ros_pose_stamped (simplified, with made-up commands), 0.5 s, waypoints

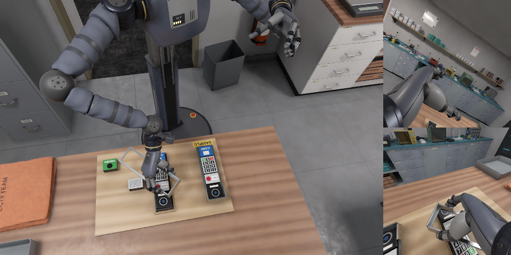R 537 -344 114, 47 27 -84, 38 -92 -8, 68, tips 15 5 125, 24 88 125, 6 88 125, -10 43 56, -22 42 51. L 498 50 553, 21 -95 -23, -96 -16 -24, 96, tips 15 12 123, 21 -106 124, 4 -106 125, -13 -107 122, -28 -104 102. Camera 871 -458 1011, -45 30 -84, 54 84 1
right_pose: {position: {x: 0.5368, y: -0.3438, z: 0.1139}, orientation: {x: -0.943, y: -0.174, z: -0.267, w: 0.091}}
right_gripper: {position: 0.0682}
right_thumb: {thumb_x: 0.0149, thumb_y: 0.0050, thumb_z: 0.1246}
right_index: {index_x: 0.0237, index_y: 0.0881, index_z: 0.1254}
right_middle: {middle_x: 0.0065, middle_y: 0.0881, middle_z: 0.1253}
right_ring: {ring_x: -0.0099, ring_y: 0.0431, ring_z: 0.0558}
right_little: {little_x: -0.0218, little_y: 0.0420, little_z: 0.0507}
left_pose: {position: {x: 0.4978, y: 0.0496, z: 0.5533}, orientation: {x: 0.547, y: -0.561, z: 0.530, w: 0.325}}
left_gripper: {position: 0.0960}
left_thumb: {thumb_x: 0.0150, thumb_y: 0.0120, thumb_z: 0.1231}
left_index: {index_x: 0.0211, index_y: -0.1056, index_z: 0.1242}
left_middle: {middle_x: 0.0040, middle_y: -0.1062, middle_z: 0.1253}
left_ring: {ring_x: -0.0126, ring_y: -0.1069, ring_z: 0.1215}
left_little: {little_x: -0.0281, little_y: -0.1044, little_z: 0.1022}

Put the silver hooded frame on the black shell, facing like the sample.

right_pose: {position: {x: 0.5600, y: -0.3736, z: 0.1146}, orientation: {x: -0.954, y: 0.110, z: -0.278, w: 0.017}}
right_gripper: {position: 0.0537}
right_thumb: {thumb_x: 0.0177, thumb_y: 0.0426, thumb_z: 0.1185}
right_index: {index_x: 0.0225, index_y: 0.0692, index_z: 0.1244}
right_middle: {middle_x: 0.0063, middle_y: 0.0683, middle_z: 0.1219}
right_ring: {ring_x: -0.0101, ring_y: 0.0433, ring_z: 0.0557}
right_little: {little_x: -0.0212, little_y: 0.0412, little_z: 0.0513}
left_pose: {position: {x: 0.4981, y: 0.0498, z: 0.5534}, orientation: {x: 0.547, y: -0.560, z: 0.530, w: 0.325}}
